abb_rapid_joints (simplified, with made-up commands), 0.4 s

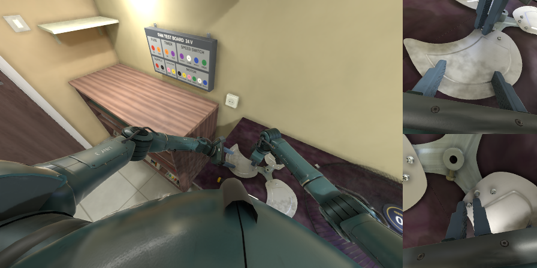R joints 37 19 -45 66 -141 85 149, 506 -183 770, 0 1 -100, -86 51 1, 11. L joints 58 9 -110 46 -9 29 -111, 503 -67 768, 12 -82 -55, -99 -14 0, 72. Torso joints 470. Base. Head 11 49. Camera 102 16 1395, 65 13 -75, 20 -98 0
T_ROB_R: MoveAbsJ [37.2,19.0,-44.7,65.9,-141.5,85.2,149.1], v10, fine, tool0;
T_ROB_R: g_MoveTo 11.3;
T_ROB_L: MoveAbsJ [57.6,8.6,-110.2,45.8,-9.3,29.0,-111.1], v10, fine, tool0;
T_ROB_L: g_MoveTo 72.2;
Set_torso [469.9];
Set_base [0.0,0.0,0.0];
Set_head [11.5,48.7];

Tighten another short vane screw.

T_ROB_R: MoveAbsJ [37.8,19.2,-44.5,66.2,-141.1,86.1,149.0], v10, fine, tool0;
T_ROB_R: g_MoveTo 11.5;
T_ROB_L: MoveAbsJ [56.7,7.0,-111.9,42.8,-10.0,29.2,-110.3], v40, fine, tool0;
T_ROB_L: g_MoveTo 72.5;
Set_torso [468.7];
Set_head [11.5,48.5];
